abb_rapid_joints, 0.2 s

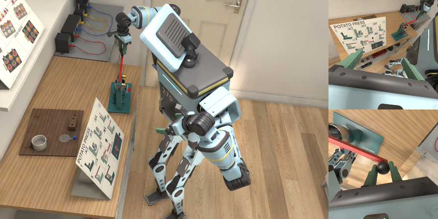R joints 86 138 -67 134 -73 91 -7, 106 -530 243, 0 0 -100, 11 -99 0, 33. L joints 73 67 -11 121 -51 91 -9, 308 254 445, 16 -76 -63, -97 -25 5, 110. Torso joints 504. Base. Camera 974 1062 1533, -44 -57 -70, -84 54 10
T_ROB_R: MoveAbsJ [85.8,137.7,-67.1,134.5,-73.5,90.9,-7.4], vmax, fine, tool0;
T_ROB_R: g_MoveTo 32.5;
T_ROB_L: MoveAbsJ [73.3,66.6,-10.7,121.0,-51.2,91.1,-8.8], vmax, fine, tool0;
T_ROB_L: g_MoveTo 110.0;
Set_torso [504.3];
Set_base [0.0,0.0,0.0];

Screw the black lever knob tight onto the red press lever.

T_ROB_R: MoveAbsJ [82.7,138.9,-66.4,134.5,-72.6,88.2,19.6], vmax, fine, tool0;
T_ROB_R: g_MoveTo 29.0;
T_ROB_L: MoveAbsJ [73.6,66.5,-10.8,121.0,-51.1,91.2,-8.7], vmax, fine, tool0;
